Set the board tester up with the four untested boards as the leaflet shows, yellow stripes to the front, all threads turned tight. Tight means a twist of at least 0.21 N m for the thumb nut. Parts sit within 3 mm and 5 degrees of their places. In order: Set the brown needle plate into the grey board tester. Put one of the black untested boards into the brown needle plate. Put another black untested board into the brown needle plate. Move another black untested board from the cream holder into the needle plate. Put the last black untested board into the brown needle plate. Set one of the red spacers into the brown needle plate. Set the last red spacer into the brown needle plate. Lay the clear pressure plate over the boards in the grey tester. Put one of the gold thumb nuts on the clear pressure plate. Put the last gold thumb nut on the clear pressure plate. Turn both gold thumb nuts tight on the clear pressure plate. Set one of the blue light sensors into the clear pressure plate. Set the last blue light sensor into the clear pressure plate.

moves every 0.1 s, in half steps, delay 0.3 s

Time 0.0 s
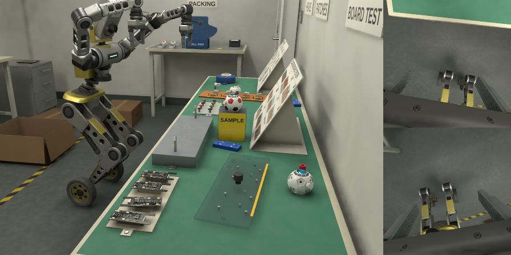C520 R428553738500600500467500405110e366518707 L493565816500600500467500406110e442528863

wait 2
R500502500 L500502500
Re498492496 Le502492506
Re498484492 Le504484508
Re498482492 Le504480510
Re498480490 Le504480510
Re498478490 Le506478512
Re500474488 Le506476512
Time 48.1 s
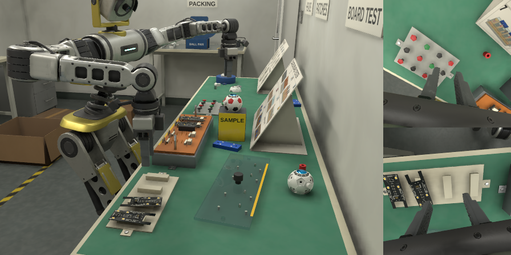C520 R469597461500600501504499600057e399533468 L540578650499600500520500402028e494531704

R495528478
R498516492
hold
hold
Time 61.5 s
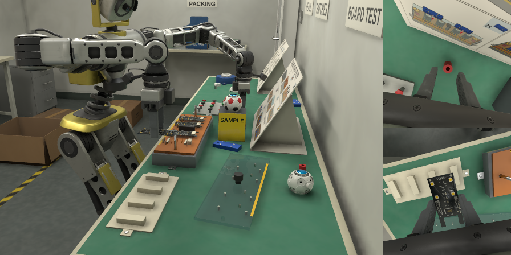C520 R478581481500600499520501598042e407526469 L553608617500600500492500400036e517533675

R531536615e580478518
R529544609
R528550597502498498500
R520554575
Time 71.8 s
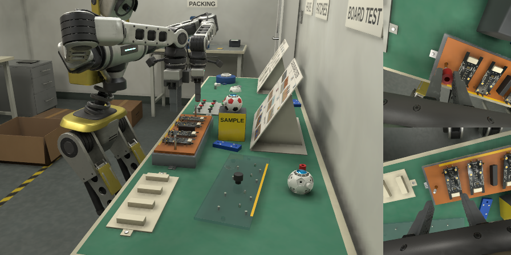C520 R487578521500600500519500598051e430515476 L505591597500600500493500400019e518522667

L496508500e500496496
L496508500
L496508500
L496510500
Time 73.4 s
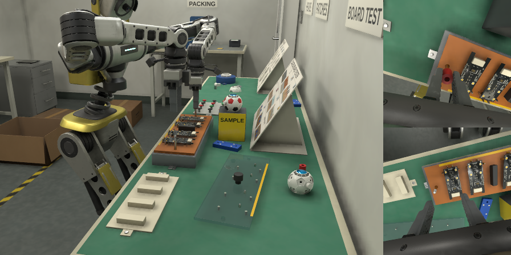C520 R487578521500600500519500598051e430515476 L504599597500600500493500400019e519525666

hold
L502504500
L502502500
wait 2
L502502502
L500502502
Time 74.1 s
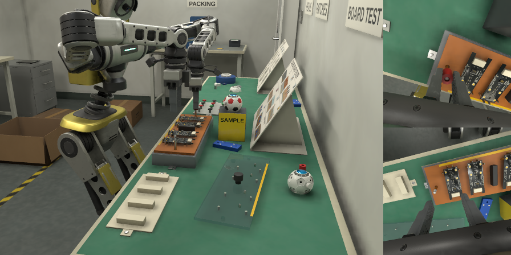C520 R487578521500600500519500598051e430515476 L504600597500600500493500400019e519526665

L500502500
L498502500
L498502498
L500502498
hold
L502500498
L504500498
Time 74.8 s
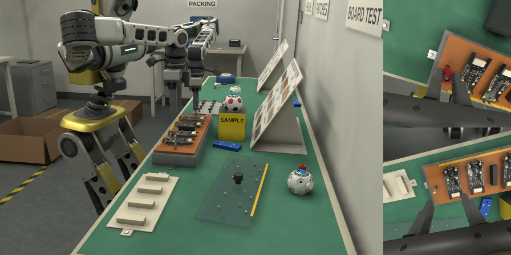C520 R487578521500600500519500598051e430515476 L503600597500600500493500400019e519526665

L504500500
hold
L502500500
hold
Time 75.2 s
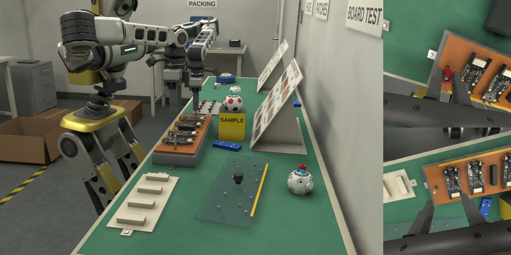C520 R487578521500600500519500598051e430515476 L503600597499600500493500400019e519526665

hold
hold
L502502500
L502504500
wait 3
L500512500
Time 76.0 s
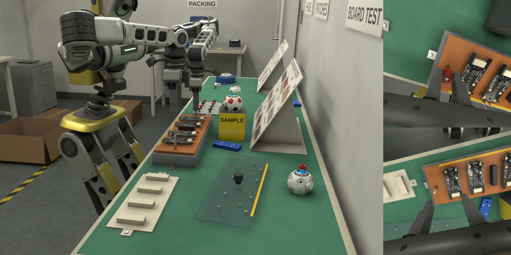C520 R487578521500600500519500598051e430515476 L504600597500600500493500400019e519526665

L500522500
L500526500
L500524500
L500518500
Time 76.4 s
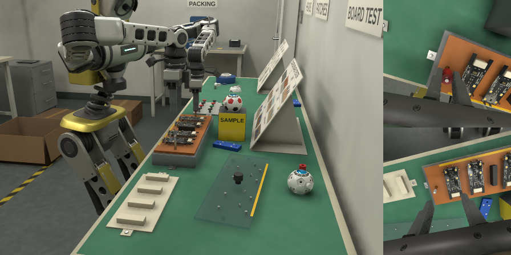C520 R487578521500600500519500598051e430515476 L504602597500600500493500400018e519527665

L500514500
L500508500
hold
hold
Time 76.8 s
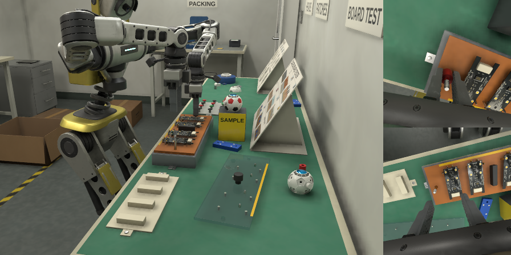C520 R487578521500600500519500598051e430515476 L504607597500600500493500400018e520529664

L500502500500500500512
hold
hold
hold
hold
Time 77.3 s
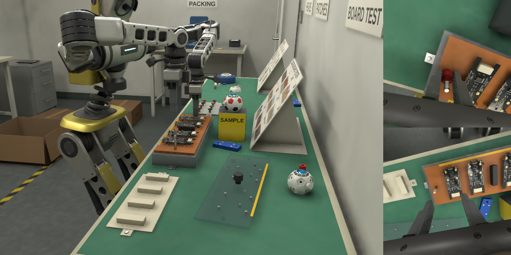C520 R487578521500600500519500598051e430515476 L504607597500600500493500400030e520530664

hold
R500488500 L500482500
R500474500 L500460500e494474506
R500464500 L500440500e490460508
R500466500 L500428500e488460512
R500480500 L500436500e490470510
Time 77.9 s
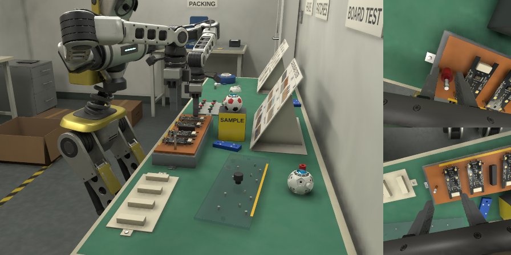C520 R487575521500600500519500598051e430514476 L504603597500600500493500400030e520527665

R500494500 L500452500
L500474500
L500492500
hold
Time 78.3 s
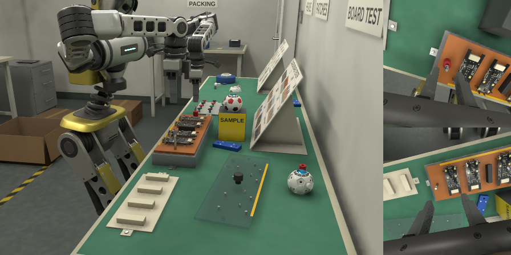C520 R487570521500600500519500598051e429512477 L504591597500600500493500400030e518521667

hold
B500500501
B500500505
B500500511
B500500517
B500500523
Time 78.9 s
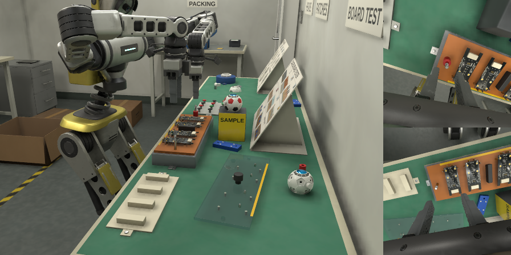C520 R487571521500600500519500598051e429512477 L504589597500600500493500400030e517520667

B500500528
L500500502 B500500533
B500500539
R502500502 B500500544
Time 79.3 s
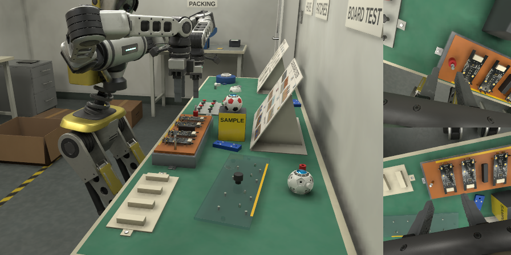C520 R490571524500600500514500599051e435512478 L504589602500600500498500400030e514520672

B500500549
B500500553
B500500557
B500500561
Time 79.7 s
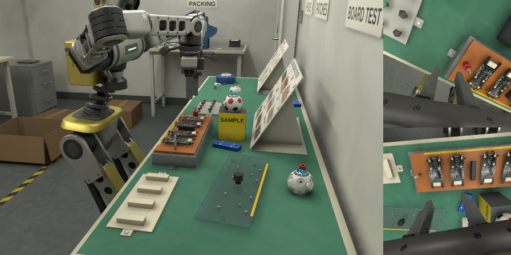C520 R499571534500600500502500600051e450512481 L502589612500600500510500400030e504520683

B500500566
B500500569
B500500572
B500500575
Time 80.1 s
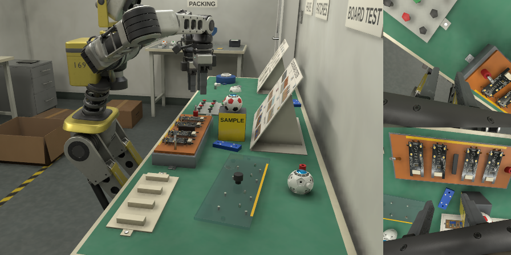C520 R509571549500600500485500599051e470512489 L499589627500600500527500404030e488520697

B500500577
L500500502 B500500579
B500500581
B500500582
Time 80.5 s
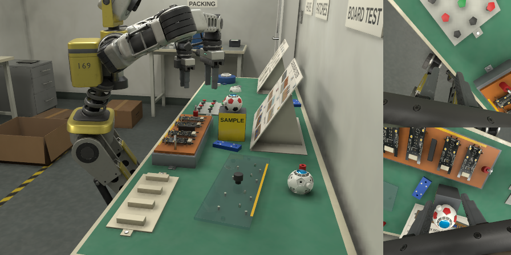C520 R518571571500600500463500593051e493512503 L490589645500600500548500412030e464520711

B500500583
B500500584
B500500584
B500500583
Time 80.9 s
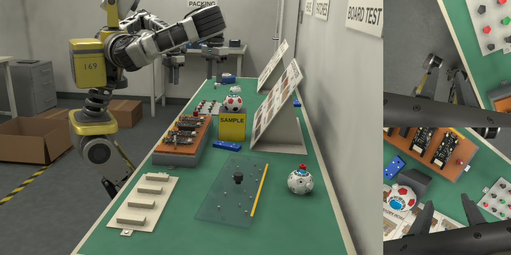C520 R521571597500600500441500581051e514512525 L476589662500600500568500427030e435520719

B500500583
B500500582
B500500580
B500500578
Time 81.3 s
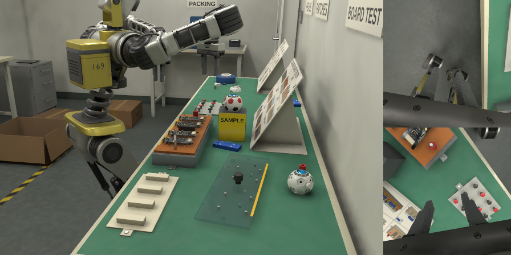C520 R518571624500600500422500563051e529512553 L458589675500600500585500447030e403520720

B500500576
B500500574
B500500571
B500500567
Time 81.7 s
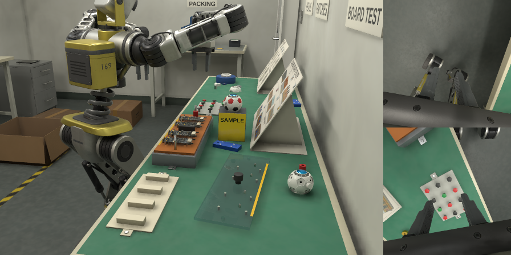C520 R508571649500600500409500542051e537512583 L438589683500600500595500469030e373520713

B500500563
B500500560
B500500556
B500500551
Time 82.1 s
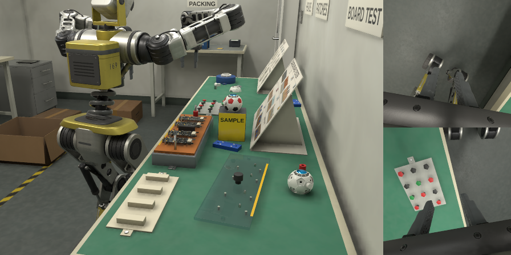C520 R495571668500600500402500521051e538512610 L418589686500600500600500491030e349520701

B500500546
L502500500 B500500541
B500500536
B500500531
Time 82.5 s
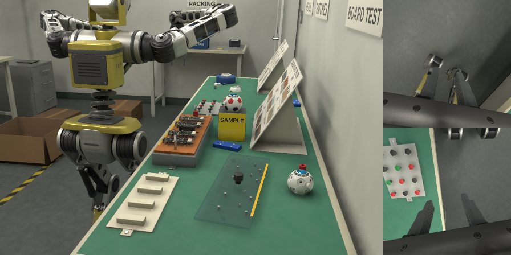C520 R482571680500600500400500503051e534512631 L403589685500600500600500509030e332520687

B500500526
B500500520
R502500498 B500500514
L502500500 B500500508
